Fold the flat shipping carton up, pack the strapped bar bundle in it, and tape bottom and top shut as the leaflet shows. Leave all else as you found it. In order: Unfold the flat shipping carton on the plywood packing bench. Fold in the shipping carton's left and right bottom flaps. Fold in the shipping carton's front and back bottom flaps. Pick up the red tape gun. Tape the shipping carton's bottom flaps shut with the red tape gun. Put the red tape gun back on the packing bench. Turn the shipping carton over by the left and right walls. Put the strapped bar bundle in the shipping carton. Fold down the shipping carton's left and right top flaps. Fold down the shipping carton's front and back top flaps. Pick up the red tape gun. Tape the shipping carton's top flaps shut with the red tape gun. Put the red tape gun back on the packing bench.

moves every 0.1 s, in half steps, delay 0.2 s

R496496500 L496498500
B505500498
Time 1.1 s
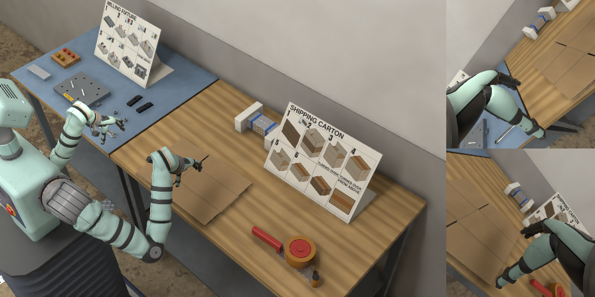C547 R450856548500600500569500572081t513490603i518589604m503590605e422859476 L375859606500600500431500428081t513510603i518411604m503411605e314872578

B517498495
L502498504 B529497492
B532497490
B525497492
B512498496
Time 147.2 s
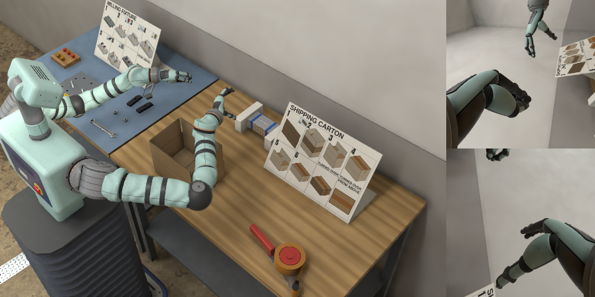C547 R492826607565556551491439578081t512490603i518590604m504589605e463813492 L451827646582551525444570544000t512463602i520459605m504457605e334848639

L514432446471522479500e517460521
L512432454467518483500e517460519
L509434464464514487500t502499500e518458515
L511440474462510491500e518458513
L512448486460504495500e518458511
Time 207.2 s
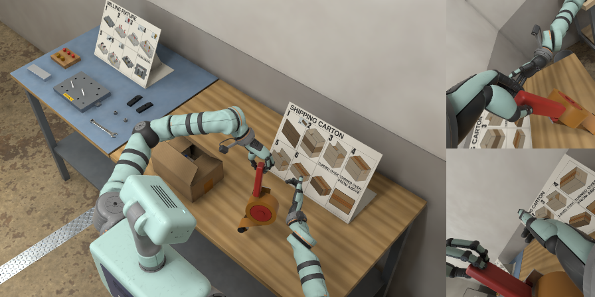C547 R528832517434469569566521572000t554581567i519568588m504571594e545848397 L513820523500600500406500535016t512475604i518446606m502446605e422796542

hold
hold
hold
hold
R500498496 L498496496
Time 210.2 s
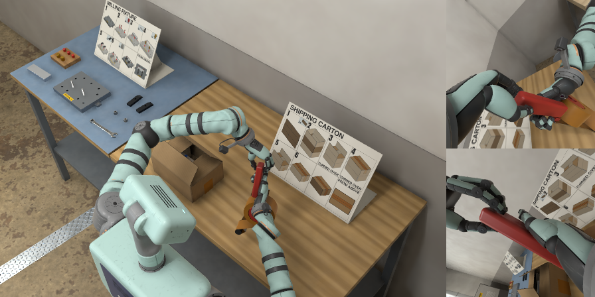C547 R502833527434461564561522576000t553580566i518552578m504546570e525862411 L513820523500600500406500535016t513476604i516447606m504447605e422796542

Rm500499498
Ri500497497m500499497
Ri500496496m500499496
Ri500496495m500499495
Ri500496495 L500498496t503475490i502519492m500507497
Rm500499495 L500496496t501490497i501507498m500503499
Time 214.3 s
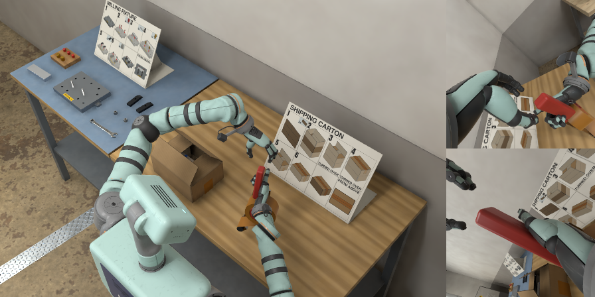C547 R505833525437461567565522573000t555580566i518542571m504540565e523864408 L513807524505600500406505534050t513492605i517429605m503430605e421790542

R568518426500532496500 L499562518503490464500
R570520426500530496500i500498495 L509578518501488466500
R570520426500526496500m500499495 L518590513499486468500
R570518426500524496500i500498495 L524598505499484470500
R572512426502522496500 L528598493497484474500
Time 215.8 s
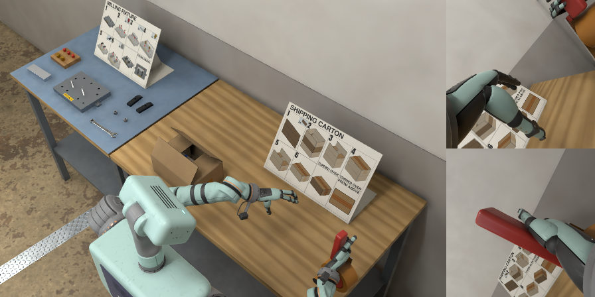C547 R567838469478463590595512528000t555580566i518540570m504539563e522866360 L531857510543590505411543485081t513511603i517411604m503410605e424854519

R578466447500490494500i500498495e563416460 L507482466493486534500
R572472448500488496500e553420472 L505486474495488536500e566458488
R560478454498486496500e543430483 L505492480495488532500e556448502
R533484473e524456493 L502494490497492520500e532460505
R506492492i500498495
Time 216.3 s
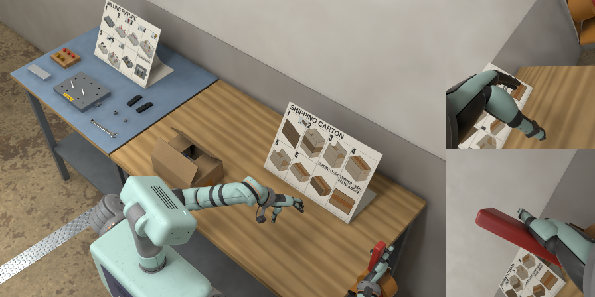C547 R589830454468463587593508537000t555580566i518539570m504539563e539845348 L534853499512599502405512470081t513511603i517411604m503410605e444847514

Rm500499495
hold
hold
Rm500500494
R498496502 L498498500
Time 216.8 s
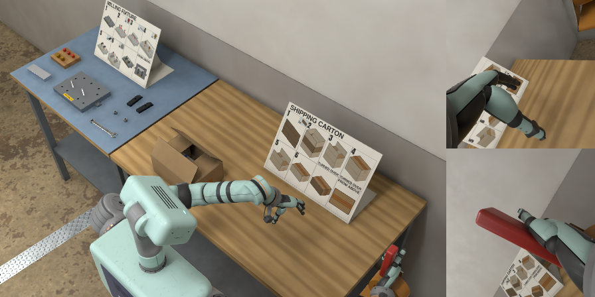C547 R594828450465463586591507540000t555580566i518539570m504539563e542840347 L534853498503600501406503467081t513511603i517411604m503410605e448842515

R496496502 L496498502
R494496502
hold
hold
hold
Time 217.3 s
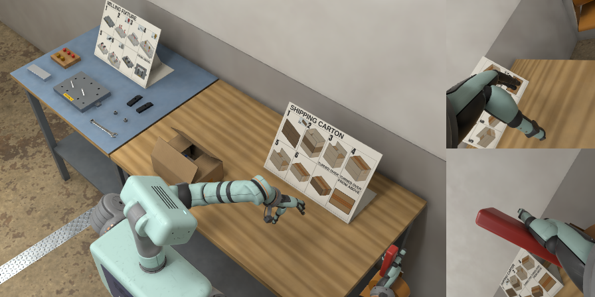C547 R594829451465463586591507540000t555580566i518539570m504538563e542840347 L535853498503600501406503467081t513511603i517411604m503410605e448842515

hold
B500501500
B500505500
B500512500
B500519499
B501526499
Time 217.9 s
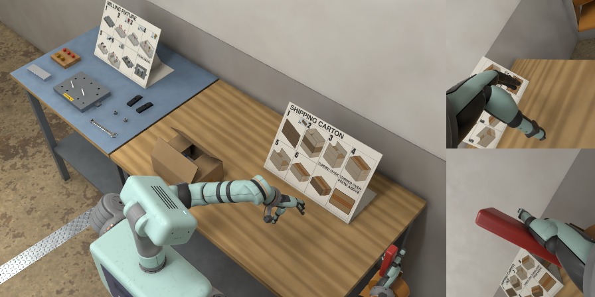C547 R594829451465463586591507540000t555580566i518539570m504538563e541840348 L534853498503600501406503467081t513511603i517411604m503410605e447842515

B501533500
B501539500
B501545499
B501550498
B501555499
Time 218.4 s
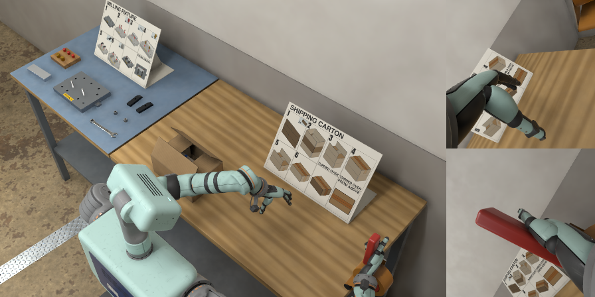C547 R583829463465463586591507540000t555580566i518539570m504538563e530840359 L523853510503600501406503467081t513511603i517411604m503410605e436842527

B501559499
B501563499
B501566499
B501569498
B502571498
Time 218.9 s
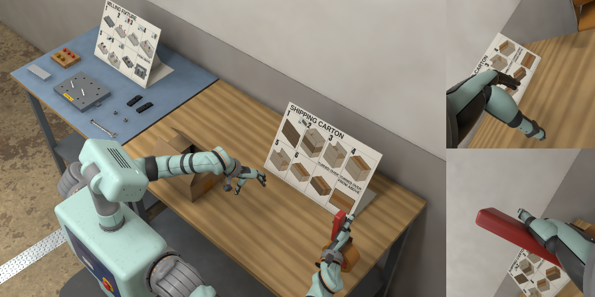C547 R562829484466463586592507539000t555580566i518539570m504538563e509840381 L502853532503600501405503468081t513511603i517411604m503410605e415842549

B502571499
B501571499
B501571498
B502570498
B502567499
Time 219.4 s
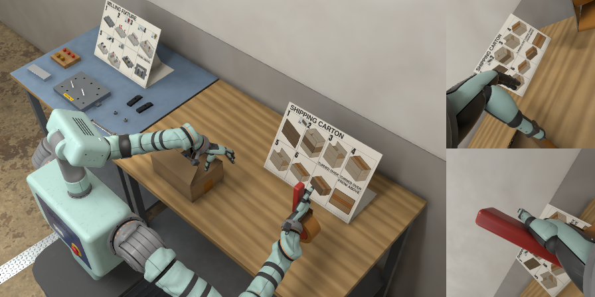C547 R535829512466463587592507539000t555580566i518539570m504538563e482840409 L476853560503600501405503468081t513511603i517411604m503410605e390842577

B501565499
B501562499
B501558499
B501553499
B501548499
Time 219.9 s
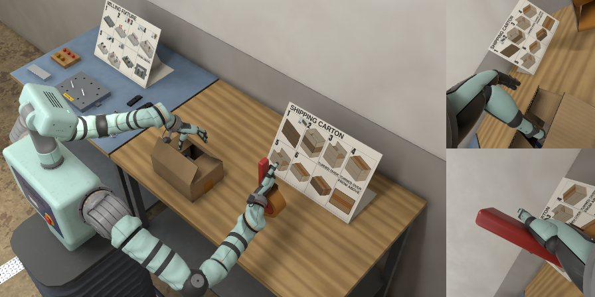C547 R510829538467463587592507538000t555580566i518539570m504538563e456840436 L451853587503600501405503469081t513511603i517411604m503410605e365842604

B501542499
B501536499
B500530499
B500524499
B501516500
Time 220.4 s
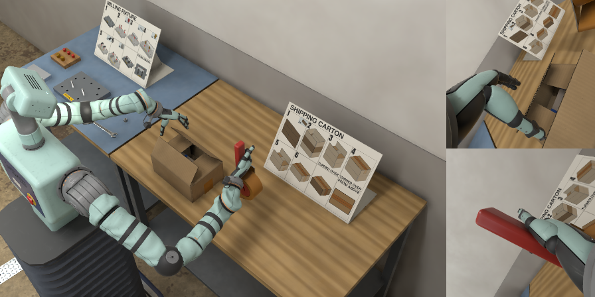C547 R493828557467463587592507538000t555580566i518539570m504538563e439840454 L434853605503600501405504469081t513511603i517411604m503410605e349842623

B501509500
hold
hold
hold
hold
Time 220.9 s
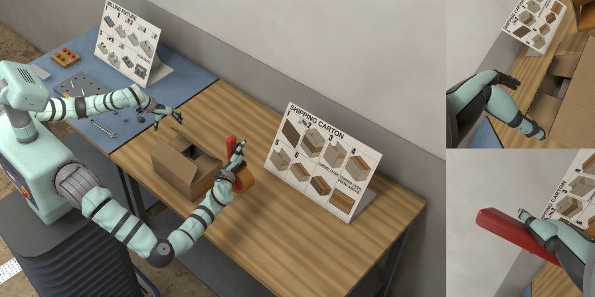C547 R488829562467463587592507538000t555580566i518539570m504538563e433840460 L429853611503600501405503469081t513511603i517411604m503410605e343842629

hold
hold
hold
hold
hold
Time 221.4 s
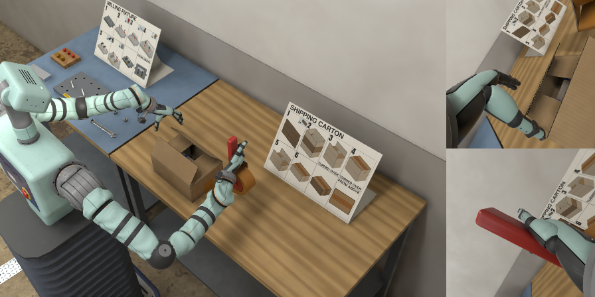C547 R488829562467463587592507538000t555580566i518539570m504538563e434840460 L430853611503600501405503469081t513511603i517411604m503410605e343842629

hold
hold
hold
hold
hold
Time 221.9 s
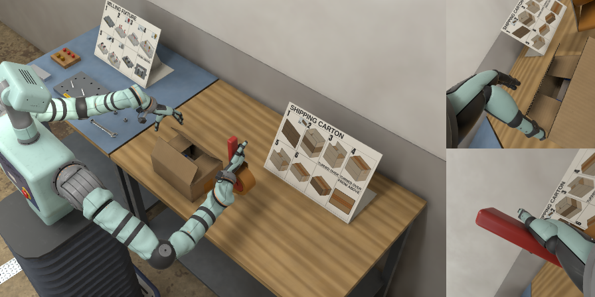C547 R488829561467463587592507538000t555580566i518539570m504538563e434840459 L430853610503600501405503469081t513511603i517411604m503410605e343842629

hold
hold
hold
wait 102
R481498515 L500512496
R465504531498502500500 L506526492
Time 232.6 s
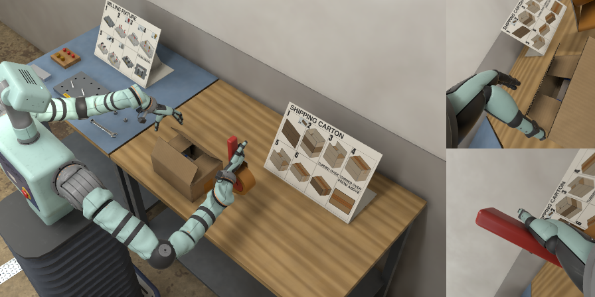C547 R488829562467463587592507538000t555580566i518539570m504538563e434840460 L430853610503600501405503469081t513511603i517411604m503410605e343842629

R455512541498502502500 L508530490
R453518544i500498495 L506534490e502500500
R461516537498500500500 L502550494e494498510
R471510525 L498562500e486510504
R482510513498500500500 L496560502
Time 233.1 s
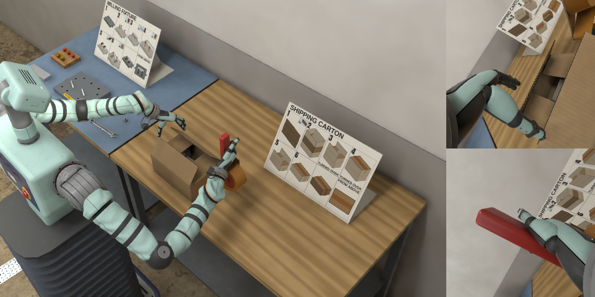C547 R480832570469463587593509537000t555580566i518539569m504538563e431847463 L432861608503600501405503469081t513511603i517411604m503410605e343843628

R486514508i500498494 L496554500
R488516508 L496548500
R488514510 L496544500t500498501
R488510514 L498540502i501502501
R485508516 L498534502i501503501
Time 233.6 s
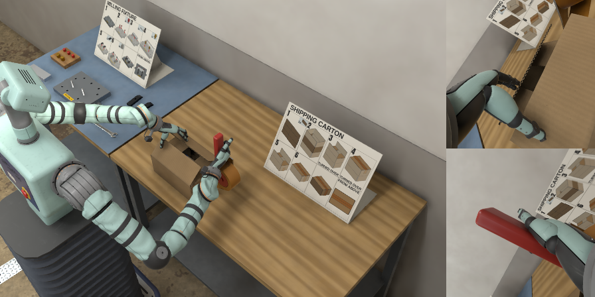C547 R476837574469463587593509537000t555580566i518538569m504538563e428852467 L432876608503600501405504469081t513512602i517409603m503410605e340847627

R483502517 L498528502t501497501m500501500
R481498519 L496522502t502498501
R475496523 L496516502m500502500
R471494529 Lt503498501m500502501
R465492535 Lt503499500i499500500
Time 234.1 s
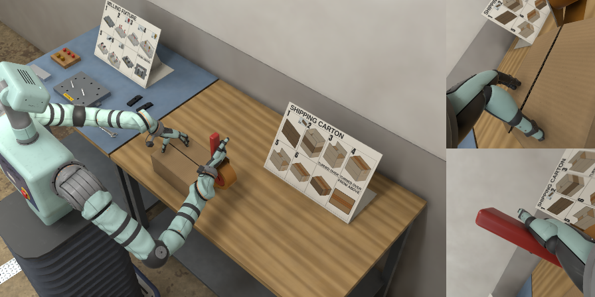C547 R472840578469463587593509537000t555580566i518538569m504538563e426856470 L433883608504600501405504469081t511510603i518412604m504409605e339849626

R463490537498500500500
R469480531498500498500m501500494 Lt504499500
R475466525496500496500i501499493 Li500499500
R473458527494500494500i501499492 Lt505498501m499501502
R467456533490500492500
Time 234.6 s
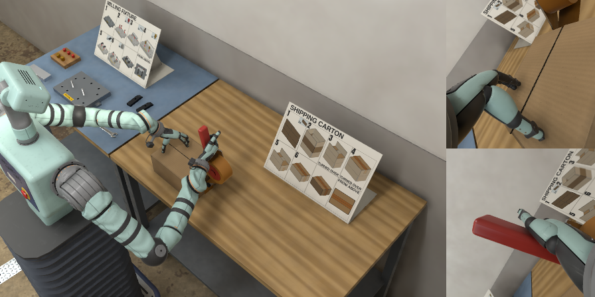C547 R465839585468467589593507536000t554580566i518536570m504537563e425859474 L433883609504600502405504470081t511511603i518412604m504410605e339849626

R461462539486498490500m500500494
R457474543482498485500 Lt505498500m499501501
R452490546481500483500 Lt506498500
R450506550479500481500i500499492e517492533 Lt506497500
R452516550481500481500m501500494e515494537
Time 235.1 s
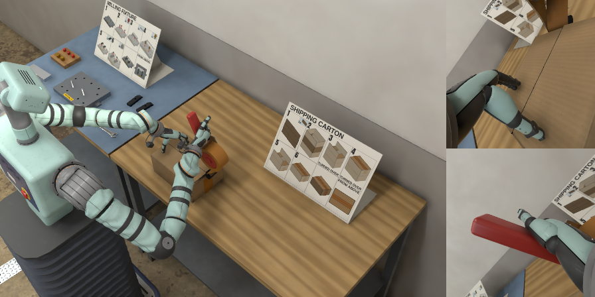C547 R457831594464486592593499536000t554580566i518535569m504537562e432853477 L433883609504600502405504470081t511511603i518411604m504410606e339849626

R454520547483500483500e509500538 Lt506496501m498502500
R455520543484500487500e503506538 Lt506495502
R459518541488500490500e499508540 Lt508496501
R461518539488500492500e497510540 Lt507496501
R465518535490500492500e495510536 L496500498
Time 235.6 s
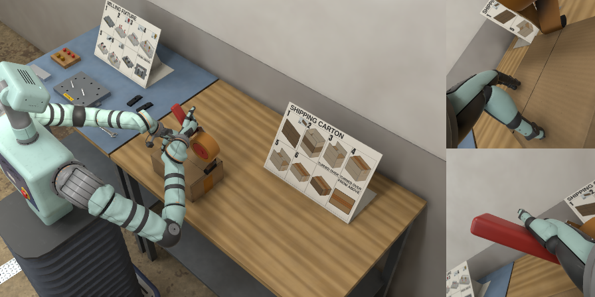C547 R445837606464512593592489537000t554580566i518534569m504536562e436851486 L432883609503600501405503470081t513510602i518411604m504410605e339849626

R475514525494500494500e495508526 L496476498502498492500t505497500
R483510515496500496500e493508518 L496454496504498488500e492508500
Ri501500492e494508508 L498462496502498490500m501499500
R496498500 L498484498
Lt499498500
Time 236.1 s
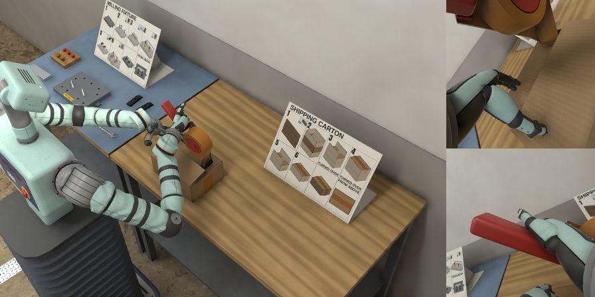C547 R437842615466525591591484539000t554580566i518534568m504536562e437851495 L432879609507600503405507470081t518508603i518411604m502412606e338850626

Lt497498500
Lt496498500
Lt496498500
R496502504502500502500 L480490497504500492500t495498500
R490508510498500498500 L450478492509500478500t495498500
R486512512496500496500 L431480476511500468500t496499500
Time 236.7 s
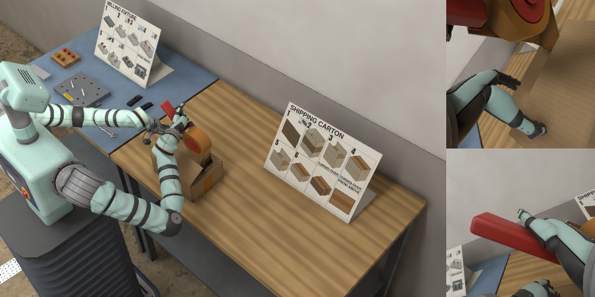C547 R437842615466526590591483539000t554580566i518534568m504536562e437851495 L432877608510599503406510469081t517507602i518411604m503411606e338850626

R484514513496500496500 L425496454511500464500t498502501
R484514511496500496500e494508514 L432516444513500462500t500504501
R486514512496500496500e494506514 L442536444513500462500
R488514512496502496500e494506514 L459558457511502464500t501503500
R488514510496502496500e492508514 L477576473511502468500i502514507m501503500
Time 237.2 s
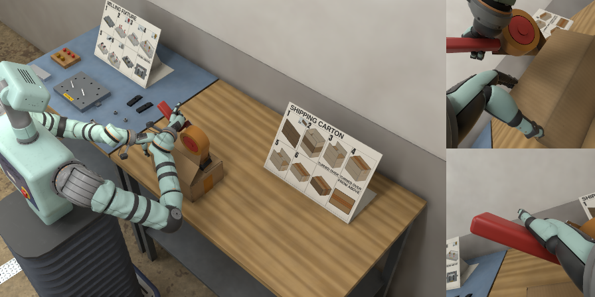C547 R434846618468535588589480541000t554580566i518534568m504536562e437851498 L416876600540590514414543471081t512509603i516402600m503410606e318862625

R488514510496500496500e494508514 L493574484511502472500i502517508
R490514510496500496500e494508514 L500566490509504476500t496495502i503522510m502506501
R483518515496500496500m500501494e489510520 L500550492509506484500t493490503i503525510m504511502
R473522525496498496500e483512531 L500526496t492488504i503518506m504515503
R463520539496498496500e477516543 L502514500t493488504m502508501
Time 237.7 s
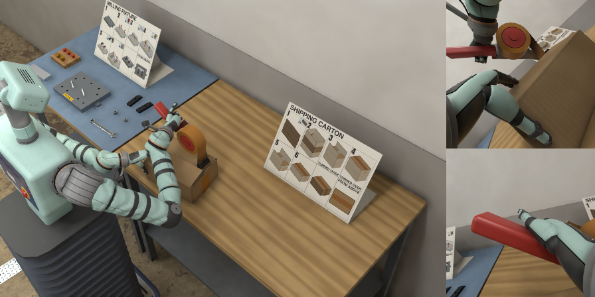C547 R430852622472544585588477541000t554580566i518534568m504536562e436852503 L413891596563575521430566475081t517518600i517409604m502405604e304870618

R454518551496500496500e470518553 L502510504t493487504
R450512554e466518557 Lt494487504m502505501
R454502553502500502500e464516553 Lt493486504i502511503
R454498551e462514551 Lt492485504
R454496549e460510549 Lt491484504i501510503m500505501
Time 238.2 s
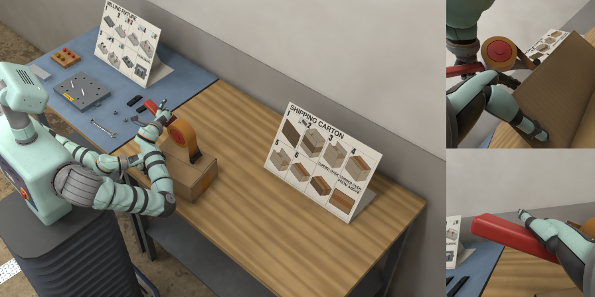C547 R419856634474551582586474544000t554580566i518534568m504536562e431854516 L412892595564574521431568476081t516515602i518412605m505411605e303870617

R456498549e460508547 Lt490483504
R456498549e460504547
R452504552502500500500e458500551 Lt489482504i501510503
R448510556498500498500e454494557 Lt489481504i501509503m499505502
R444520560492502494500e448486560 Lt488481503
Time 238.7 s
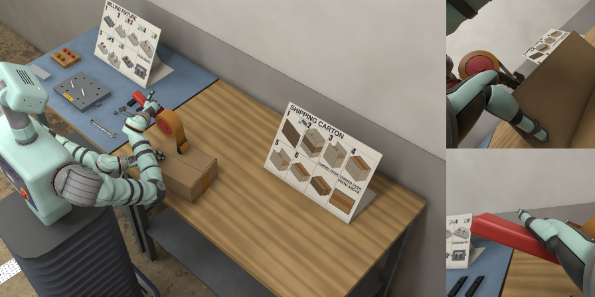C547 R406856647474552582586474544000t554580566i518534568m504536562e421855531 L412892595564574521430568476081t516514602i518412605m504411605e303870617

R442528562488502488500e446474566 Lt488480503
R448524556488500488500e460462563 L508512506t488480503m500506501
R463514543494500492500e476460549 L508518508t489479503
R475506529498500496500e485468536 L506520506t489479503i501509503
R485504522498500500500e485476526 L508518506
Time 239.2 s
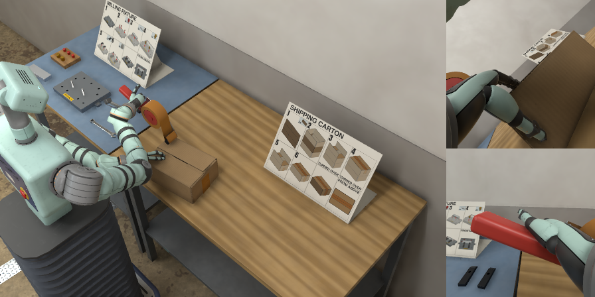C547 R391863663480562576583470547000t554580566i518534568m504536562e408849549 L412893595565573521431568476081t513513602i518411604m503409606e303870616

R494510514498500502500e491486516 Lm500509501
R504518504e500494504 Lm501510501
R514516492e516498495 Li502512503m501511501
R527504481e533502483 Li502513503m501512501
R531498477e533508477 Li501513504
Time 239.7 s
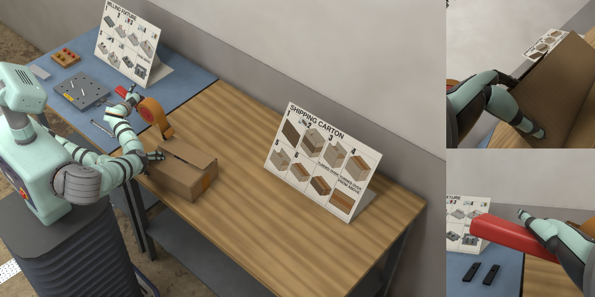C547 R387866666482565574582469548000t554580566i518534568m504536562e406842555 L412893595564574521431568475081t513511603i518409603m503407605e303871616

R527498479i500500492e527510479 Li501514504m501513501
R518498487 Lm501514501
R510500496 Li501515504m501514502
Lm501514502
Li501515504m501515502
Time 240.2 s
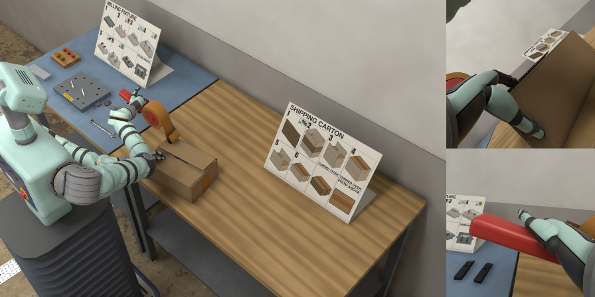C547 R392866661482565574582469548000t554580566i518534568m504536562e413843551 L412893594564574521430568475081t513511603i518409603m503408604e303871616

hold
Lt489480502i501516504
Lm501516502
R504504502 Lt489480503m501516503
R498510508
R485518522i501500492 Li501517505m501517503
R481524527e469490525 Lt490479503
R487528520e481484519
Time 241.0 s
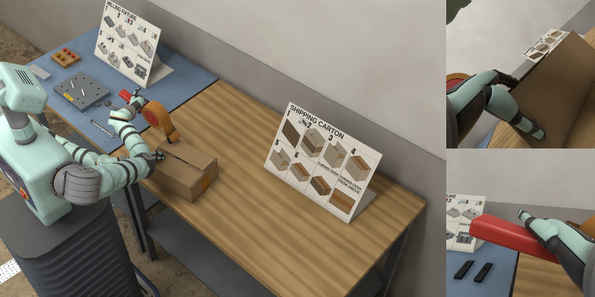C547 R391867662482565573582469548000t554580566i517534568m504536562e412843552 L412893594565574521431568475081t513511603i518410604m503409605e303871616

R502524506e498492506 Lm502518502
R518514489i501500491m501501493e518506487
R529506479e531516475 Lm501518501
R529502479e529516473 Li501517504
R522502487 Lm501519501
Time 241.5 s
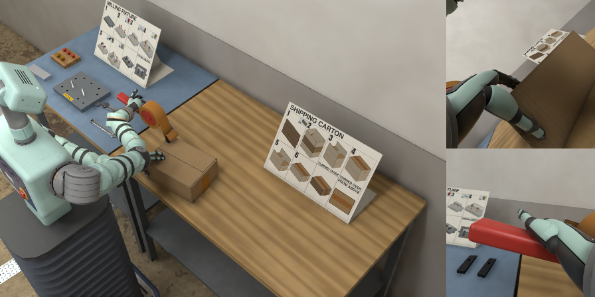C547 R389872664484567572581468549000t554580566i517533569m504536562e409840555 L412893595565573521431568475081t513511603i518410604m504409605e303871616

R512504498
R504502506512500512500 L508514508
R496488512519500519500 L508504508t489478503
R493474516525502525500 L504494506
R491466516525500529500 L496484502504506500500
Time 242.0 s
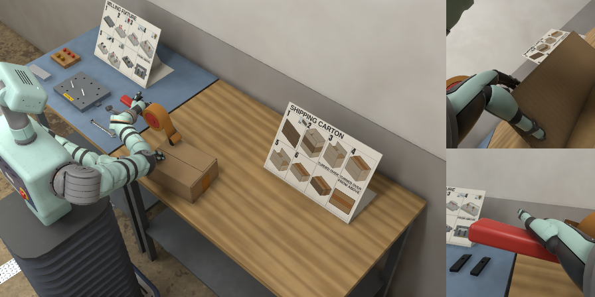C547 R392872661484567572581468549000t554580566i517532569m504535562e413841553 L412893595565573521431568475081t513511603i518411604m504410605e303871616

R490458514527500529500e498508496 L480478495504510500500i500513503e483486527
R488448514529500529500i501501490e498506498 L458484491502516500500t490479502i499508502m500509500e469480539
R483442517529500529500e492506502 L438496496502524500500t492485501i499503501m500503500
R477436521527500527500e486498510 L419508519502528502500t496494500i499499500m499500500
R473430525525500523500e487480520 L407514543500528506500t503509499i499496499m499498500
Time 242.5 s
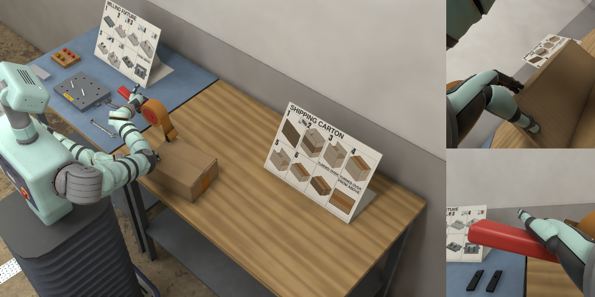C547 R390861665475554581585473544000t554580566i517532569m504535562e412840553 L407889593566573517430568480063t507498606i519423608m505422606e299869621

R471420527523502519500e493454530 L406512561498528510500t508517498i499495499m498499500
R473422519518500515500m500501493e499448530 L420510565500526510500t509517498i499496499m499496500
R488438506514500510500e504468514 L442500556500520508500t507512498i500492498m500492499
R502452492510500510500e508492500 L457496543500516508500i500493498m500492499
R508456488508500508500e506504494 L465494539500514508500t501503499
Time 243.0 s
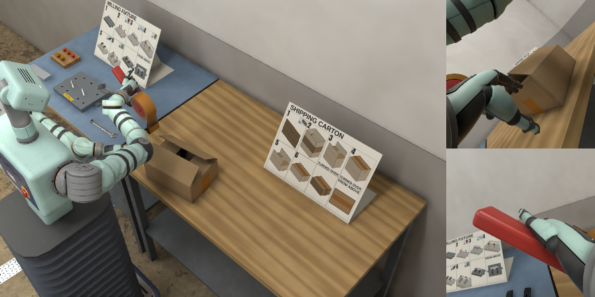C547 R382843673468533589590481540000t553581565i518533566m504535561e410832560 L385891605565576501424565499073t509504605i518418606m503418606e277851639

R508460488510500508500e504508494 L465494541502514508500i500497499
R508464486510500508500e502516490 L467490543502514508500
R511468484510500508500i500500493e500526486 L469486545500514508500
R513468482510500508500e499528484 L469486545502514510500
R515472480510500508500e497530484 L469488545502514510500e453522458
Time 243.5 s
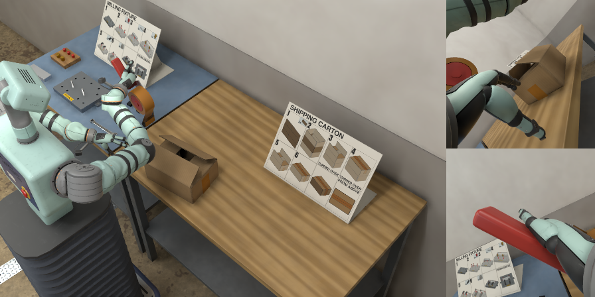C547 R384832671465520592591486538000t553581565i518533566m504534561e412834558 L374891617558581493420559510081t513510603i518411604m503411605e267838643

R517476479510500510500e495530482 L473484543502512508500e467516469
R519480477510500510500i501500493e493532480 L475480543502512508500e482498489
R519482477512500510500e493530480 L476478545504514508500
R517486481510500508500 L481482537502512508500
L489490518
